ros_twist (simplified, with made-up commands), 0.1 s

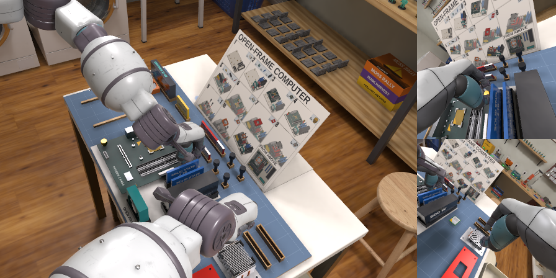R 751 -429 183, 0 0 -100, 95 32 0, 10, tips 21 36 154, 24 79 154, 9 54 93. L 796 -112 51, -1 1 -100, -86 -52 0, 6, tips 21 -45 153, 34 -73 155, 9 -71 154. Camera 501 -738 926, 33 58 -75, 91 -41 8

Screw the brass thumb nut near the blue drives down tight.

right_twist: {linear: {x: 0.000, y: 0.001, z: 0.000}, angular: {x: 0.00, y: 0.00, z: 0.00}}
right_gripper: {position: 0.009}
right_thumb: {thumb_x: 0.000, thumb_y: 0.000, thumb_z: 0.000}
right_index: {index_x: 0.000, index_y: 0.000, index_z: 0.000}
right_middle: {middle_x: 0.000, middle_y: 0.000, middle_z: 0.000}
left_twist: {linear: {x: 0.003, y: 0.004, z: -0.008}, angular: {x: 0.00, y: 0.00, z: -0.35}}
left_gripper: {position: 0.000}
left_thumb: {thumb_x: 0.000, thumb_y: 0.000, thumb_z: 0.000}
left_index: {index_x: 0.002, index_y: 0.017, index_z: -0.002}
left_middle: {middle_x: 0.001, middle_y: 0.018, middle_z: -0.004}
